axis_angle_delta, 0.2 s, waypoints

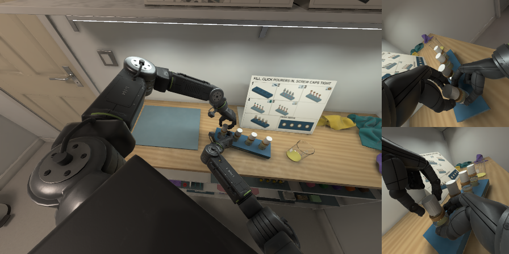R 545 134 908, 73 51 -45, 57 -82 0, 29, tips 11 17 104, 21 58 105, 5 59 105, -8 36 47, -18 35 43. L 552 140 960, -1 3 -100, -40 92 4, 28, tips 12 -17 104, 20 -57 105, 5 -58 104, -9 -36 47, -18 -35 43. Base. Head 36 52. Camera 114 47 1482, 50 36 -79, 59 -81 0

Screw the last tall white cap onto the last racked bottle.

right position: 0.0 -0.1 -0.1; gripper: 1.4; thumb: 0.1 3.0 -1.0; index: -0.3 -1.4 -0.5; middle: 0.0 -1.4 -0.6; ring: 0.0 0.0 0.0; little: 0.0 0.0 0.0
left position: -0.3 -0.2 0.1; rotation: -0.06 -0.02 1.00 24.5; gripper: 3.3; thumb: 0.0 0.1 0.0; index: -0.1 -0.5 0.0; middle: 0.0 -0.3 0.0; ring: 0.0 0.1 0.4; little: 0.0 0.1 0.4
base: 0.0 0.0 0.0
